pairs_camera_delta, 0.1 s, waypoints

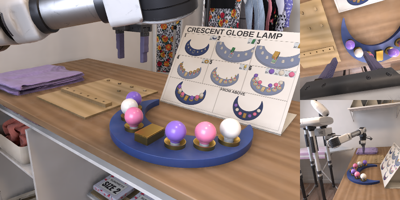R -53 -129 778, -2 94 34, 77 23 -59, 80. Base. Camera 337, 1 -94 -34

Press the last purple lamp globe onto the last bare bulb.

done
